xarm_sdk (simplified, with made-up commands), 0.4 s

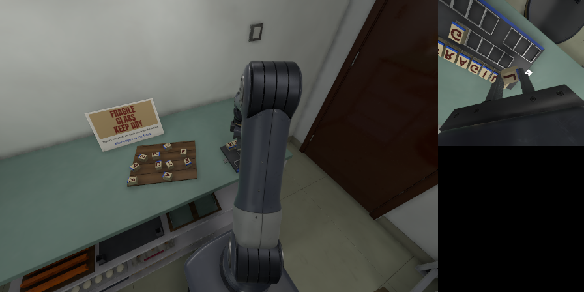R 471 -216 947, 0 1 -100, -76 65 0, 34. Base. Head -26 47. Camera 13 117 1522, 61 -31 -73, -45 -90 0
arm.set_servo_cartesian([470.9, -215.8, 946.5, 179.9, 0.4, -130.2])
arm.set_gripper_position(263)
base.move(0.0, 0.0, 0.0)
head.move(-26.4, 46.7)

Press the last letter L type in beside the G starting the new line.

arm.set_servo_cartesian([470.6, -300.9, 937.0, 180.1, 0.1, -99.5])
arm.set_gripper_position(186)
head.move(-26.3, 46.7)
